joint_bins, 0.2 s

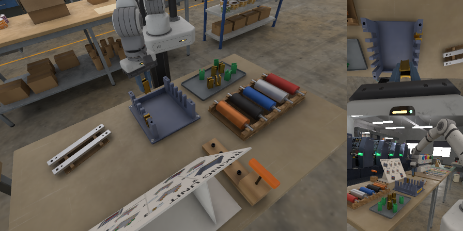R joints 21 41 82 0 58 -38, 639 -225 162, -1 0 -100, 30 -95 0, 22. Torso joints 568. Base. Camera 1176 -272 552, -66 17 -73, 35 93 -9

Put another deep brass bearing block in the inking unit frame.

135 140 108 129 138 135 1 128 128 128 128
